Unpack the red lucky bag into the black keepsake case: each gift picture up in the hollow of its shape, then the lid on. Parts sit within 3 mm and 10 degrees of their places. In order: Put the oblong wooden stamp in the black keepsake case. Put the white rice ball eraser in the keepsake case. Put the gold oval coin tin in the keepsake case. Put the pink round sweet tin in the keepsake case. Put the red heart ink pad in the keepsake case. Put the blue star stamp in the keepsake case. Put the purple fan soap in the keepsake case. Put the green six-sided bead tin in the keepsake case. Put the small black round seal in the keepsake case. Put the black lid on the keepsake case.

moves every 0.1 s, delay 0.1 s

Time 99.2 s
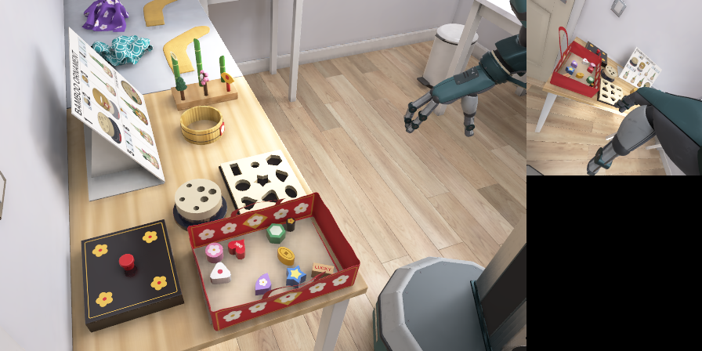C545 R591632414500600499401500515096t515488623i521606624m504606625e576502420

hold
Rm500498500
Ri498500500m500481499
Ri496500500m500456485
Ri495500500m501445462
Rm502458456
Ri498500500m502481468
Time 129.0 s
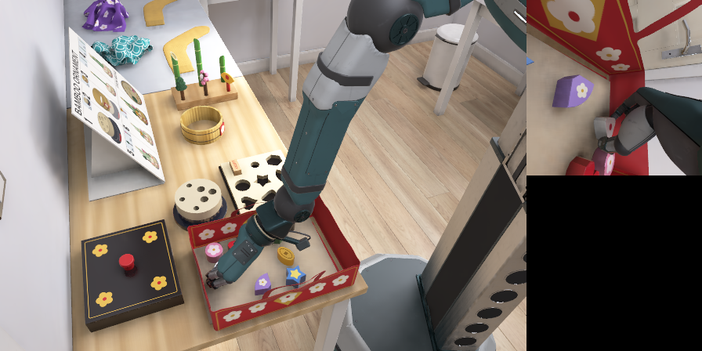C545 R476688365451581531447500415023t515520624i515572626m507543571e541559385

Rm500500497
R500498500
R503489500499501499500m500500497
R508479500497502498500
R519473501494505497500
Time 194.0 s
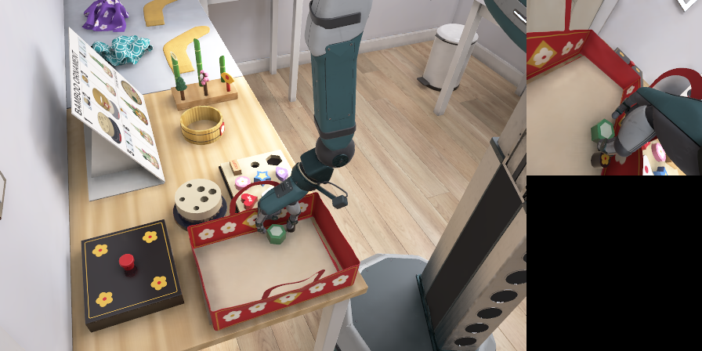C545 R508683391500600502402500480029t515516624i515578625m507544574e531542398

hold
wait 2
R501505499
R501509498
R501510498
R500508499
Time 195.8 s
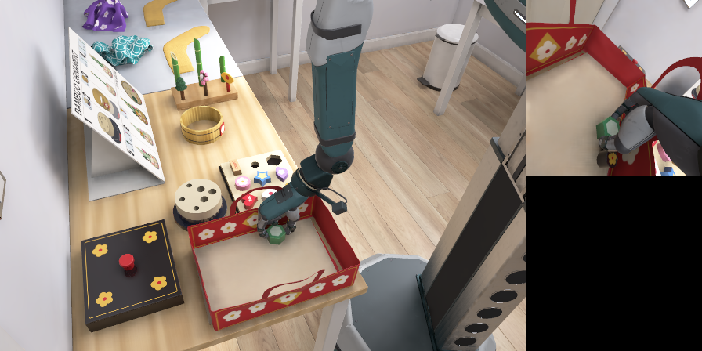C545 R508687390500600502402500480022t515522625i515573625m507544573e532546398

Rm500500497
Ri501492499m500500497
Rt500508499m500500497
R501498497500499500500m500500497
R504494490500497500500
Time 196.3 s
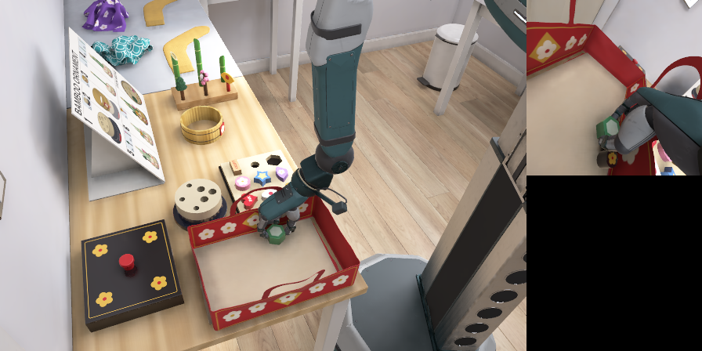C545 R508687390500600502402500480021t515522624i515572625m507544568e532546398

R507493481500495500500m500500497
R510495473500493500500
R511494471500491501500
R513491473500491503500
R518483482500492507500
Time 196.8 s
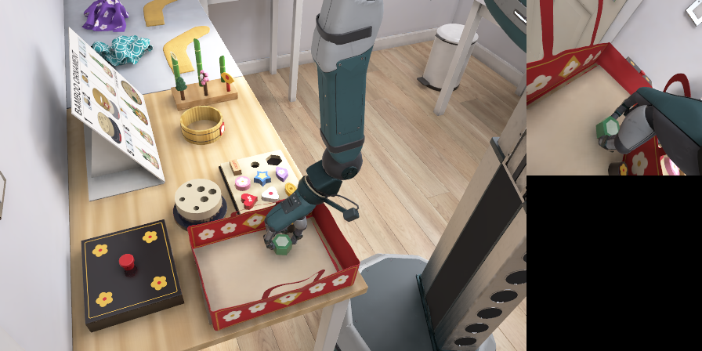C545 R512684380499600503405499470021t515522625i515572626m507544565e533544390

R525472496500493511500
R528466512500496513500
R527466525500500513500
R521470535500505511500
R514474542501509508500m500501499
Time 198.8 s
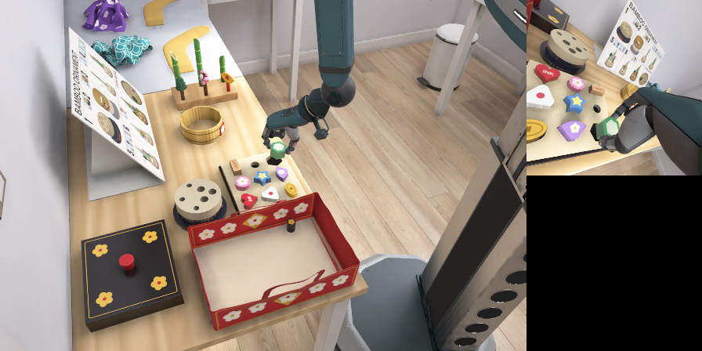C545 R509678451497600505406496534022t515522625i515572626m507545564e536539444

R498505503
hold
hold
R500503500502496500500
R500506499504494499500
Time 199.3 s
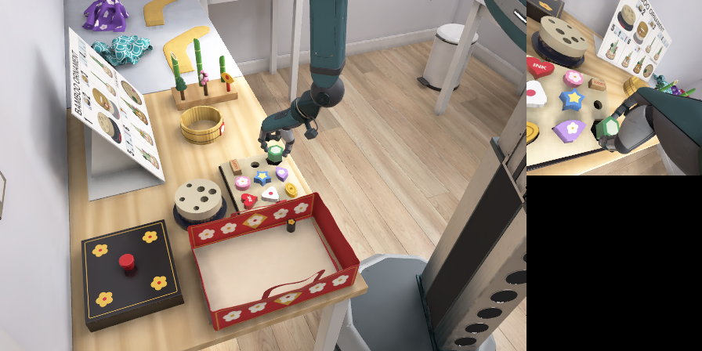C545 R509680452501600503406500535022t515522625i515572626m507545564e536539444

R501505499500501500500
R500502501494509502500
R500501502491514504500
R501501502491515505500
R501501501491515505500
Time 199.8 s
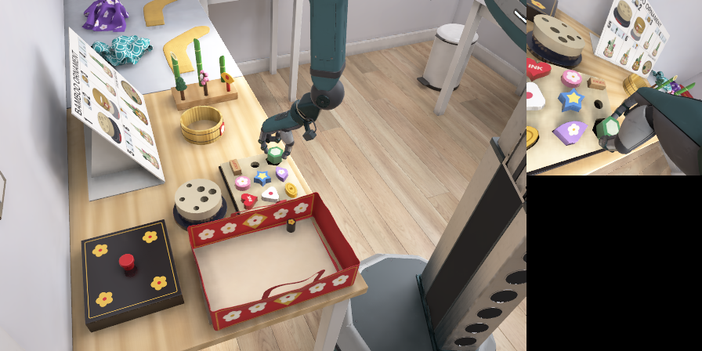C545 R508682452499600498409500542022t515522625i515572626m507545564e537541445

R501501501491515506500
R501501502491515507500
R502501502491515507500
R502501501491515507500
R502501501491514508500
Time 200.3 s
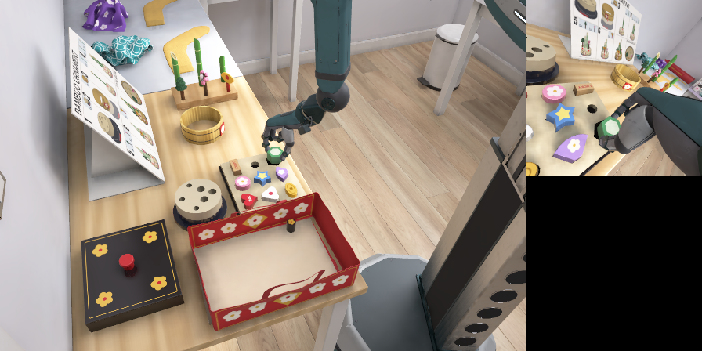C545 R508682452483597482426500568021t514522625i515572626m507545564e538544446

R502502501492514509500
R502502501493513510500
R502502501494511509500
R501501501495508507500
R501501500497504504500
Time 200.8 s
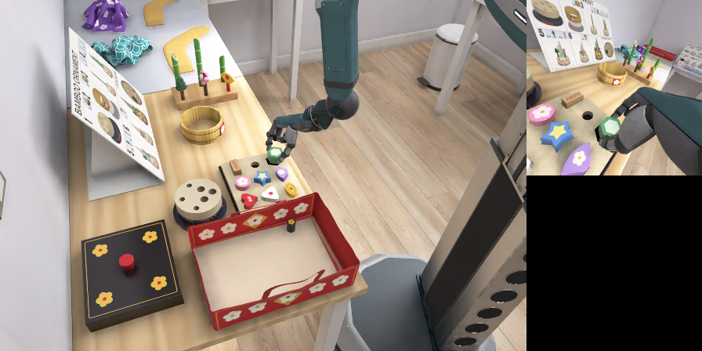C545 R508682452463590475444500583021t515522625i515572626m507545564e540549447

hold
R500498500501499499500
R499496499502496497500
R497496498503494495500
R496497498504492494500
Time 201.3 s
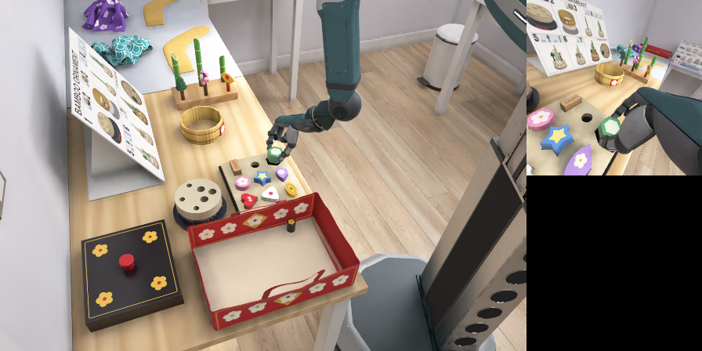C545 R509682452463589475444500583021t515522625i515572626m507545564e539548447

R496498498504492494500
R497499498503494496500
R499499499502497498500
hold
hold
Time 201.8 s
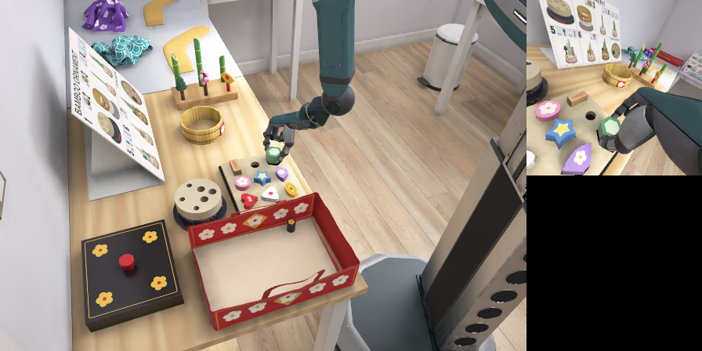C545 R507681451473593477435500576021t515522625i515572626m507545564e538545446

R500500500500500500500
R500501500
R500504500
R500507499
R500509499
R500508500t501506499i500494499
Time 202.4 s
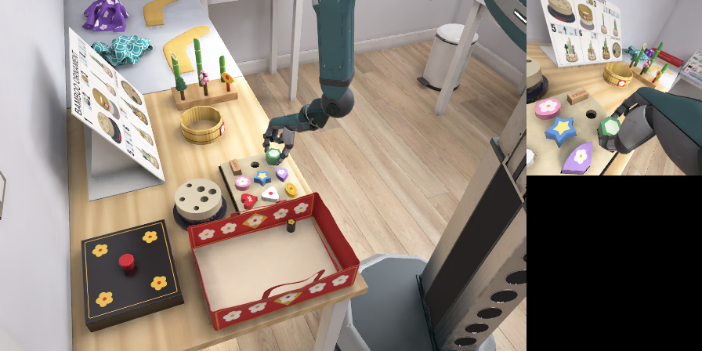C545 R507683451473594477435500576021t515522625i515572626m507545564e538546446

R500505500t500502500i500498500
Rt500499500i500501500
Rt500497500i501503500
Rt500495500i501505500
Rt500493500i500506500m500499505
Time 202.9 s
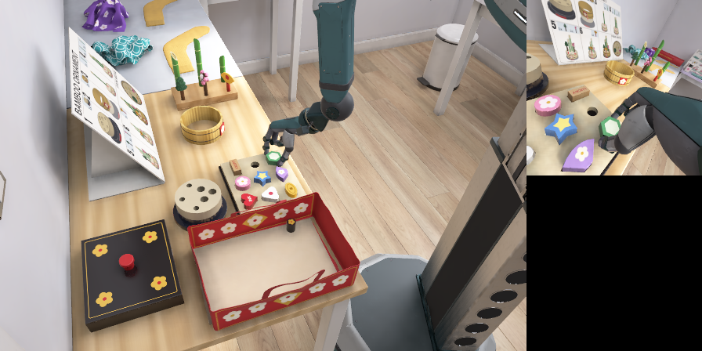C545 R507685451473594477435500576025t515520625i516575626m507545564e539549445

Rt500496500i499503500m500498507
Rm500499508
Rm499500506
hold
hold
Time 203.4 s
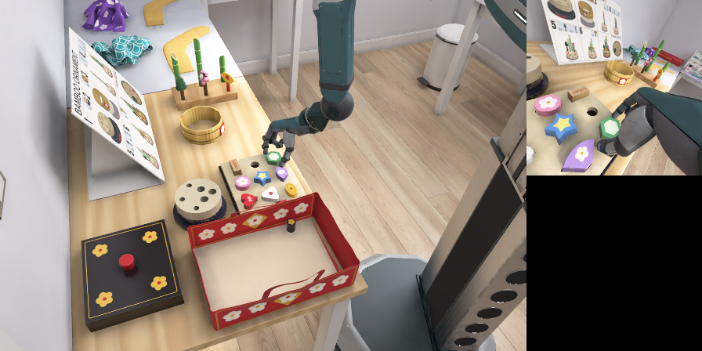C545 R507685451473594477435500576031t515515625i515579626m506544573e539549445

R500490500501499501500m500500501
R501480499502498501500
R503477495506494502500
R505478489510490502500
R508480484511487503500
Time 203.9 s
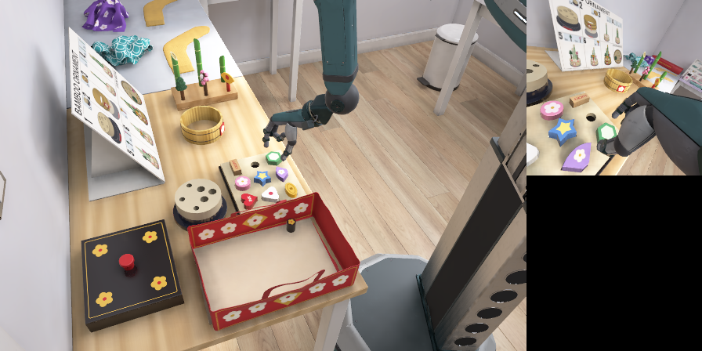C545 R509676449472595483429492570031t515515625i515579626m506544574e537542445

R510481479512487503500t500506500i500494500
R512483476512486503500
R512485473511486503500i500494500
R512487471511485502500t500505500i500495500
R513488469510485502500t501504499i501495499
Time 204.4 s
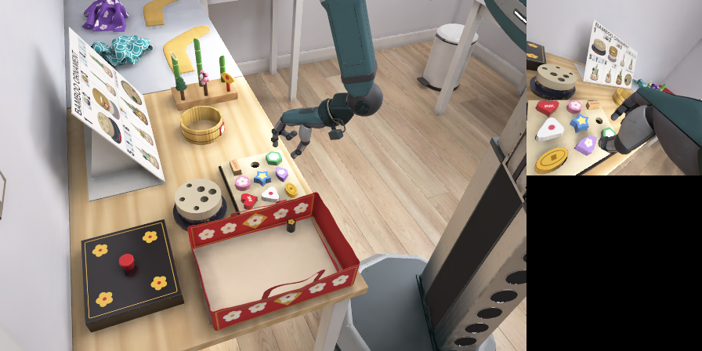C545 R514667439470595495416477549023t515521625i515573626m506544574e534539440

R513489467510485502500t500503500i500497500
R513491466509484501500i500499500
R512492466509484501500
R511493466509484501500
R511495465508484500500
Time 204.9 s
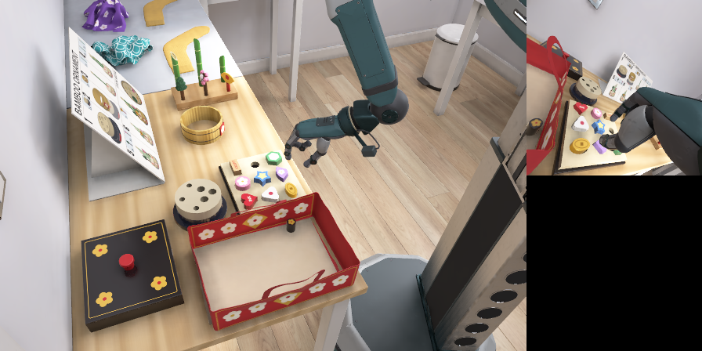C545 R521662423469595503407469518018t515524625i515570626m506544574e531540427

R510497465507483500500
R509498465507483501500
R509499465507483501500
R508501465507483500500
R506502465507483500500
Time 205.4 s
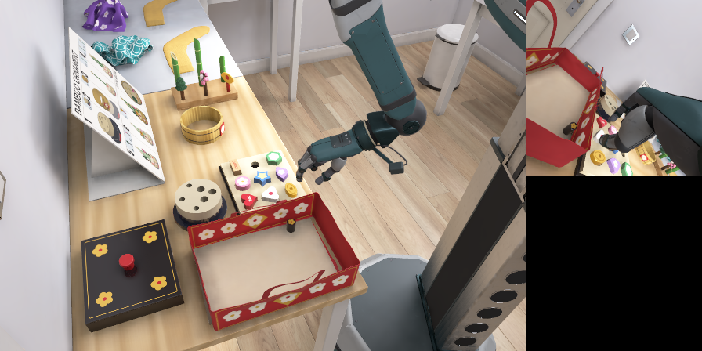C545 R527661403466594507407468481018t515524625i515570626m506544574e530541406

R504504464506483501500
R502507464506483500500
R498512464507483499500
R493517466507484498500
R485525481509490496500
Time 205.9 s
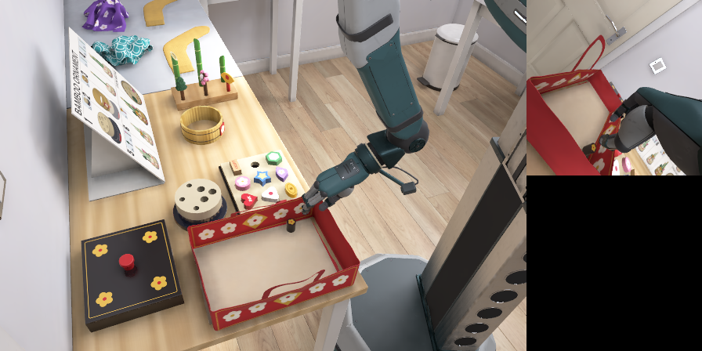C545 R527665387464593509417472452018t515524625i515570626m506544574e533542391

R478530500510495494500
R478526518510500491500
R483518529510502490500
R489511528508502491500
R494507521506501492500
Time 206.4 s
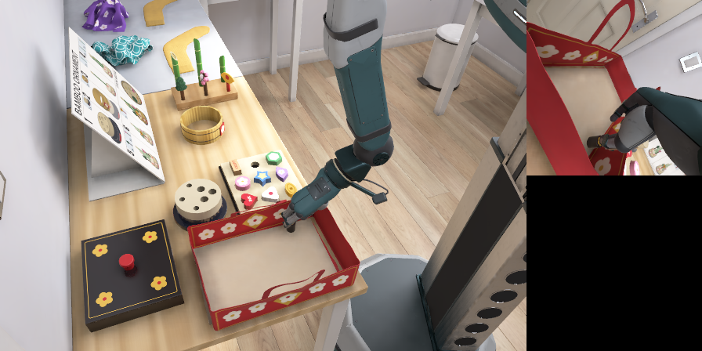C545 R518678393476594524417493445018t515524625i515570626m506544574e532543394

R498504512
R499501505501500498500
hold
hold
hold
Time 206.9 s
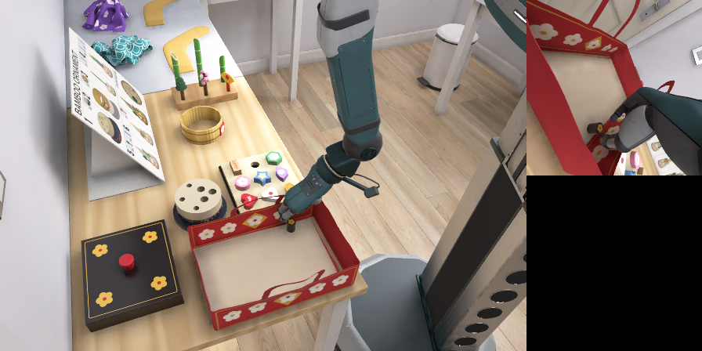C545 R517679397482594528417500445018t515524625i515570626m506544574e531542398

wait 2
R499509500
R499517500
R500518500
R500514500
R500508500
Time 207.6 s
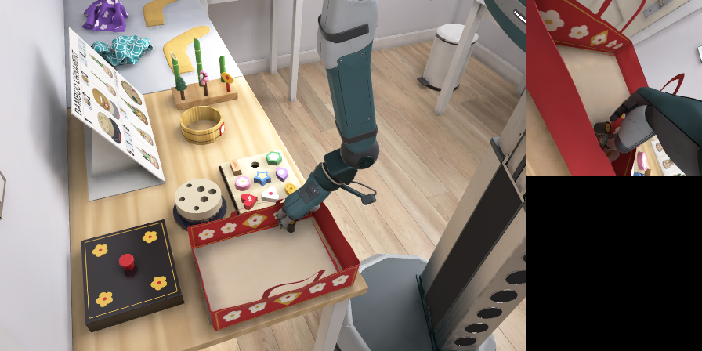C545 R517685397482594528416500445018t515524625i515570626m506544574e532547399

hold
hold
Rt500506500i500494500
hold
Rt500506500i500494500
Rt500505500i500494500
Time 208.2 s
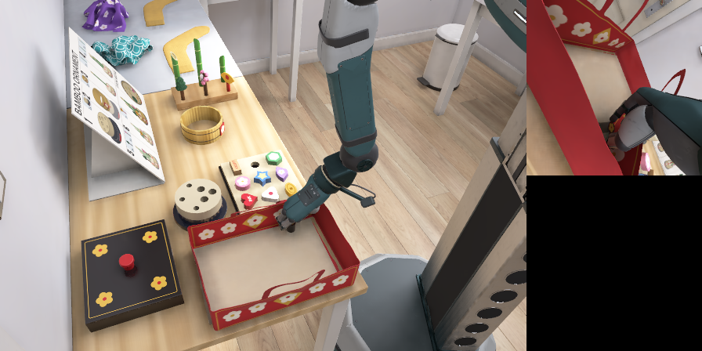C545 R517687397482594528416500445010t515529625i515565626m506544574e533549399

Rt500501500i500496500
Rt500504498i500495498
Rt501508497i501492497m500500497
Rt501509497
Rt501509498m500500497
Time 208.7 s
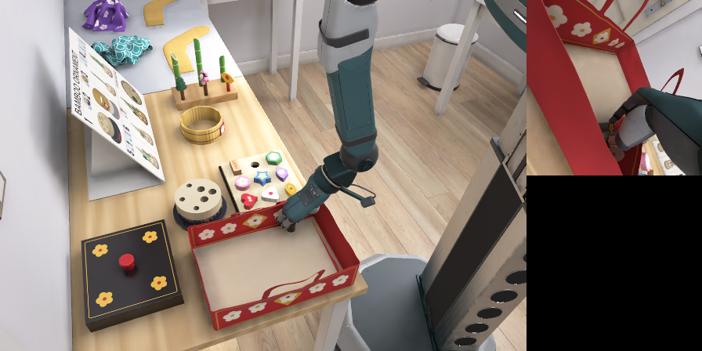C545 R517687397482594528416500445008t515530624i515562625m506544574e533549399

Rm500500497
Rm500500497
hold
Rm500500497
R500498500
R501488499500499501500m500500497
R503477496501497502500
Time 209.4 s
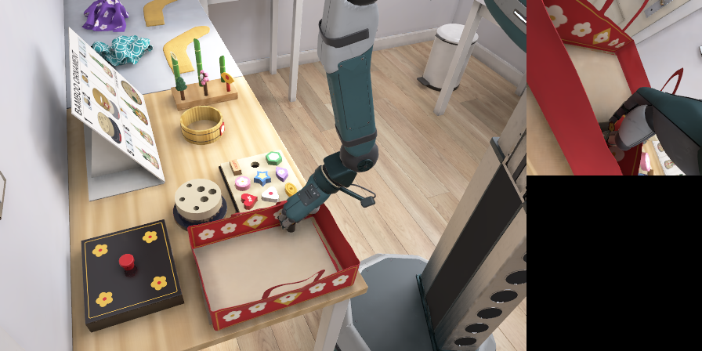C545 R517686397481594528417500445008t515530624i515563625m506544567e532547398

R507470488503492504500m500500497
R513467481504488506500
R518461484504488506500
R520457495504492506500
R512462517503500505500
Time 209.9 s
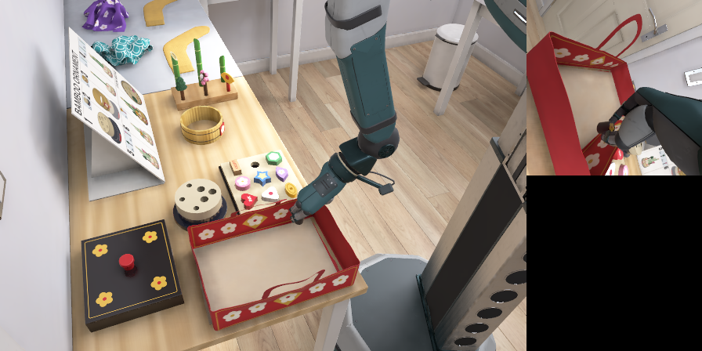C545 R522667391469590529427497432008t515531624i515563625m506544564e531533391

R501471537503507504500
R490485548502512502500
R483497552502515501500
R478505553501516500500
R475511551500516500500
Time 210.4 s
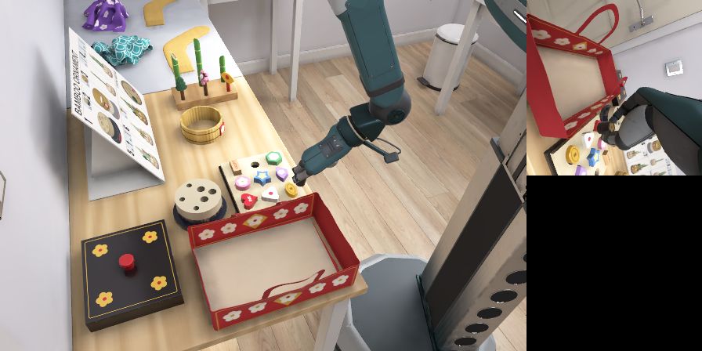C545 R521658409469588537418495443008t515531624i515563625m506544564e529528406

R473516549498515499500
R471520546497514498500
R470523543496514497500
R471526540495513497500
R473526535495512496500
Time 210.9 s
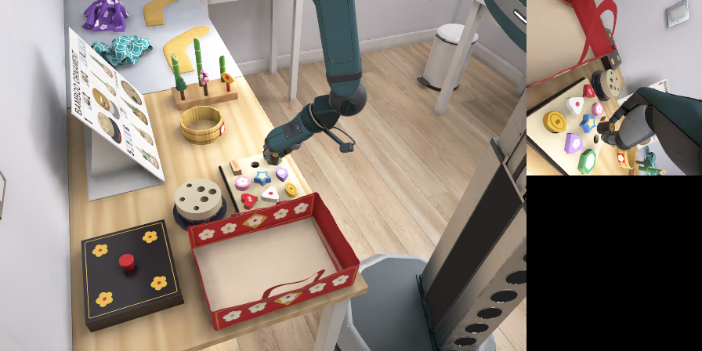C545 R506667433483590540405496468008t515531624i515563625m506544564e530531427

R477524528495510496500
R482520520495508497500
R487516512496506498500
R494509506
R498503502499501500500
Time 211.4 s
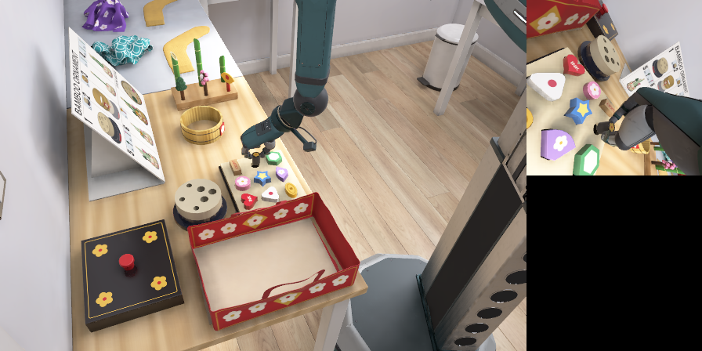C545 R495679446495594534401500485008t515531624i515563625m506544564e533541434

hold
hold
hold
hold
R501502500
R501505501
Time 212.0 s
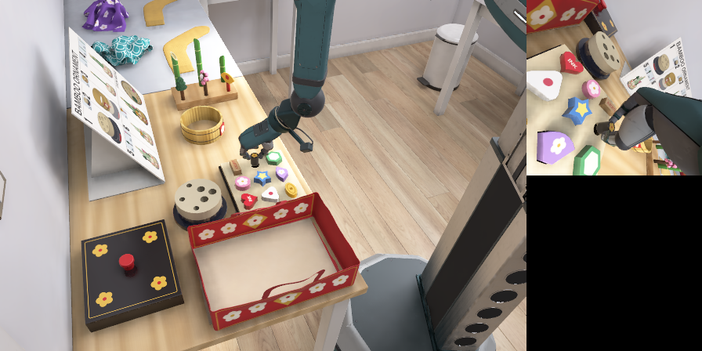C545 R495680447495594533401500486008t515531624i515563625m506544564e533542435

R500507501
R500507500
R500507500
R500506500t500506499i501494499m500501500
Rt500502500i500498500m500501500
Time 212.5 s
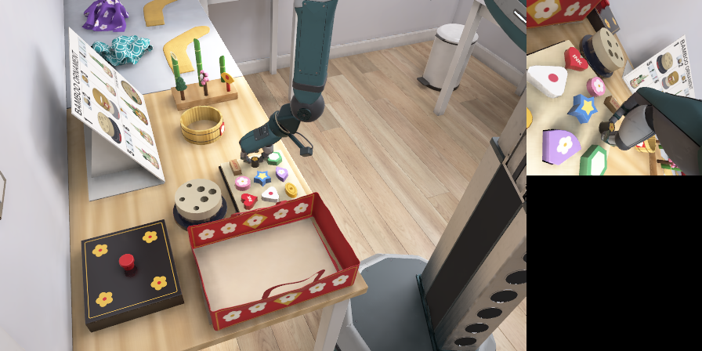C545 R495684447496594533401500486008t515531624i515563625m506544564e534545435

R500501500t500499500i500501500m500499500
Rt500497500i500503500m500499500
R500500500500500500500t500495500i500505500
Rt500495500i500505500m500499503
Rm500500507
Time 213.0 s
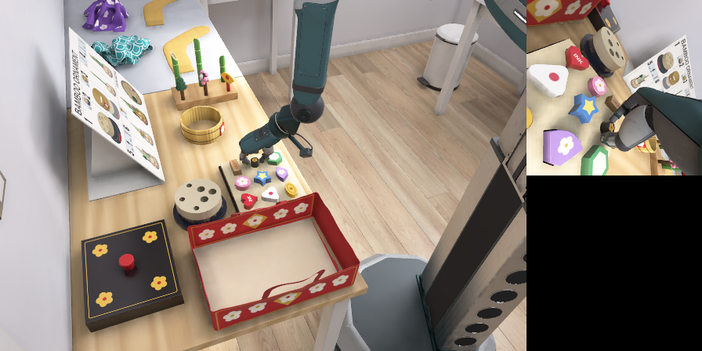C545 R495684447496594533401500486014t515527625i515567626m506544564e534546435

Rm500500508
Rm500500503
Rm500500502
Rm500500502
hold
Rm500500502
Rm500501502
hold
R500499500
R499490498500500501500
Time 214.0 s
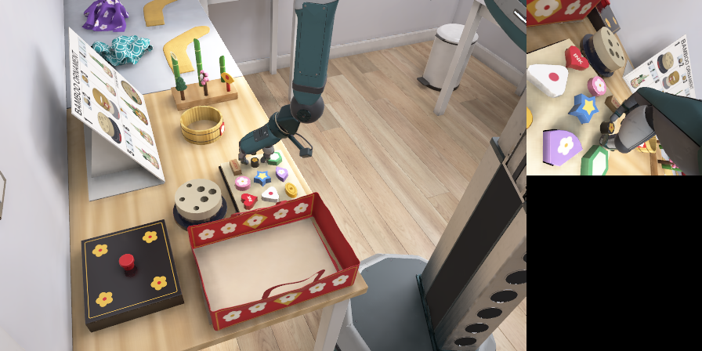C545 R495684447496594533401500486018t515524625i515570626m507544574e534546435

R497480496
R491475491500499502500
R486474485499498504500
R480471479499497505500
R476467474498497506500
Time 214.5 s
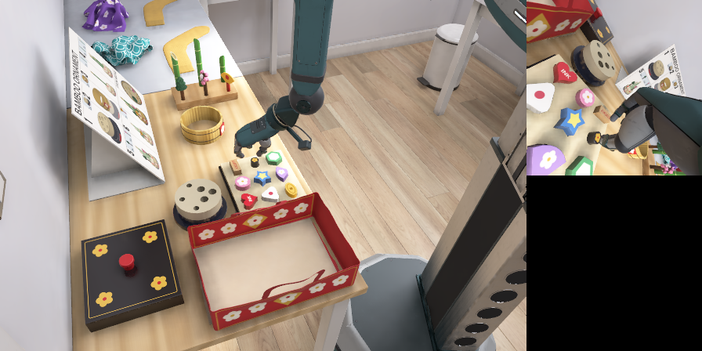C545 R490673442490594532401495484018t515524625i515570626m507544574e531534430

R475465472497497506500
R475464471496498506500
R475464471496498505500
R475464471496498505500
R475464471495498505500
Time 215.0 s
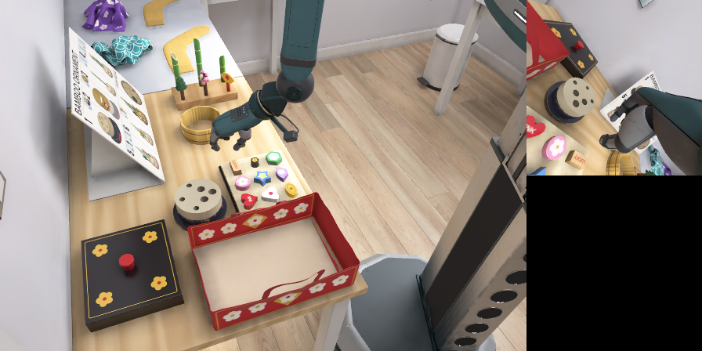C545 R476654427479594526403484480018t515524625i515570626m507544574e529519420

R475464471495499505500
R475464471495499504500
R475464471495499504500
R475464471494499504500
R476464471494499504500
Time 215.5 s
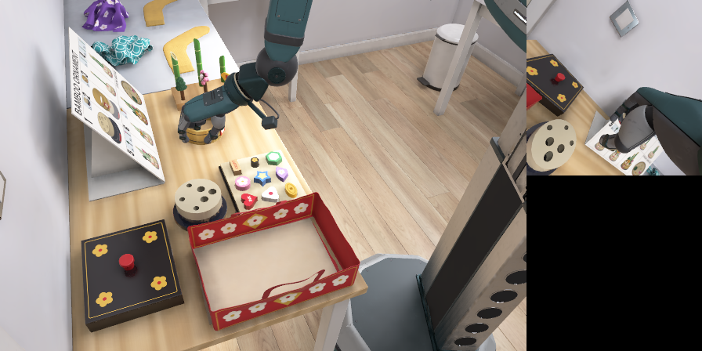C545 R464636413472594517405475479018t515524625i515570626m507544574e530508413

R475463471494499503500
R474463471494499503500
R474464471494499503500
R475465471494499502500
R474465471494499501500
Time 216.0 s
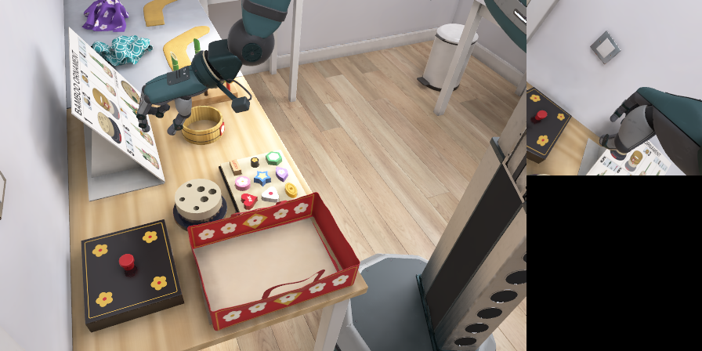C545 R450617397466594507407467481018t515524625i515570626m507544574e533497406

R474465471494499501500
R473465471494499500500
R474467472495499500500
R478473476496499499500
R484481483497500499500
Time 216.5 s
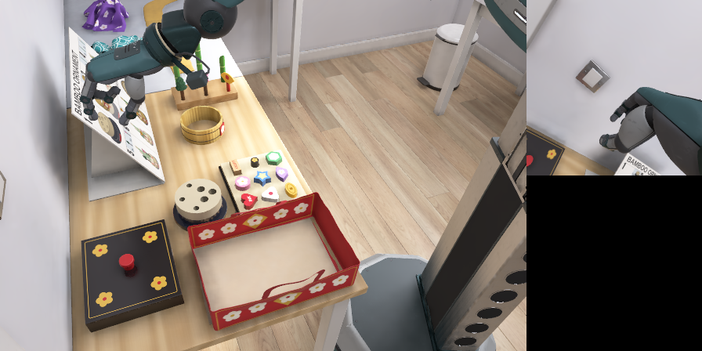C545 R435597380465594496408465483018t515524625i515570626m507544574e536491399

R491489491
R497496497
hold
hold
hold
hold
